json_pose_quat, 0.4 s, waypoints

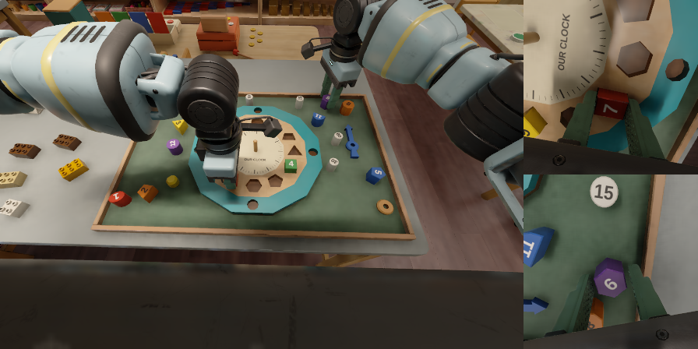R 691 -176 37, 1 -1 -100, 97 24 1, 39. L 425 72 45, 0 0 -100, -100 1 0, 31. Base. Head 1 60. Camera 214 2 421, 50 1 -87, 2 -100 0
{"right": {"position": [0.691, -0.176, 0.037], "rotation": [0.005, 0.616, 0.787, 0.000], "gripper": 0.039}, "left": {"position": [0.425, 0.072, 0.045], "rotation": [0.001, -0.705, 0.709, 0.001], "gripper": 0.031}, "base": [0.000, 0.000, 0.000], "head": [0.024, 1.047]}

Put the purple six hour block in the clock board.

{"right": {"position": [0.691, -0.176, 0.041], "gripper": 0.023}, "left": {"position": [0.425, 0.072, 0.047], "gripper": 0.045}}
